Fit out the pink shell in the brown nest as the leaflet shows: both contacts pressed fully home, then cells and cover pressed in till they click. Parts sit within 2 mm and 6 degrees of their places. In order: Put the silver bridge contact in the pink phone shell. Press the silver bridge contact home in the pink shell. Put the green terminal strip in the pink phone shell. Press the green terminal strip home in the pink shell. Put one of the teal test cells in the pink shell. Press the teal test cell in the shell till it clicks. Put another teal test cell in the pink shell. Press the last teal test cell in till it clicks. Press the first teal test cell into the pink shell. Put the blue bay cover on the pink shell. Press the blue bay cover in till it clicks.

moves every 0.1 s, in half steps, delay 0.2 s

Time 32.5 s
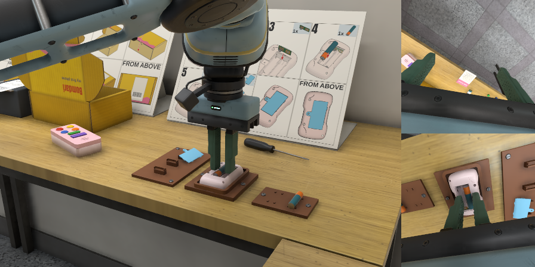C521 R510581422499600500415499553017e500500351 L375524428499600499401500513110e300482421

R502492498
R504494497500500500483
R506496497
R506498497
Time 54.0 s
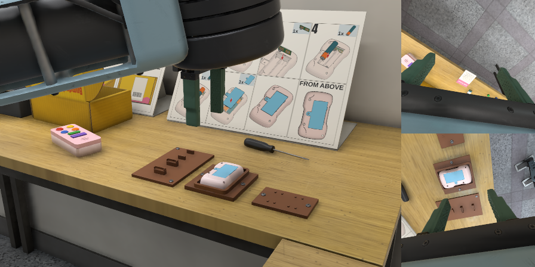C521 R503555416499600500448500415073e503506339 L375524428499600499401500513110e300482421

hold
hold
hold
hold
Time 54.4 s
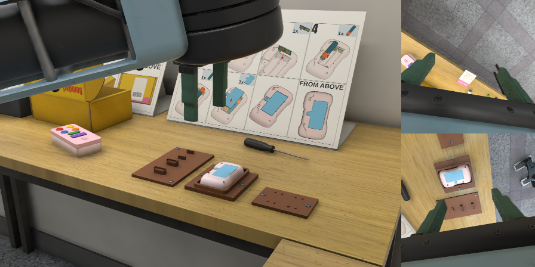C521 R503553416499600500448499415080e503505339 L375524428499600499401500513110e300482421

hold
hold
hold
hold
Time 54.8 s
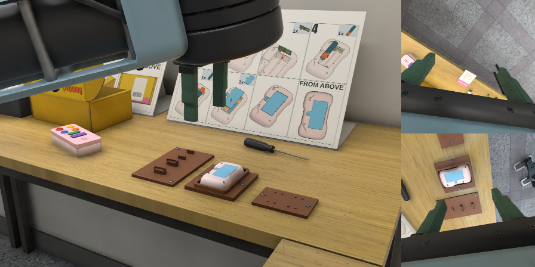C521 R503553416499600500448499415080e503505339 L375524428499600499401500513110e300482421

hold
hold
hold
hold
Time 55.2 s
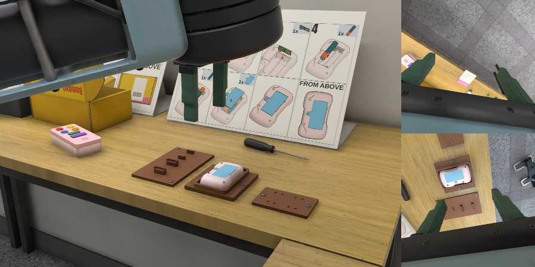C521 R503553416499600500448499415080e503505339 L375524428499600499401500513110e300482421

done
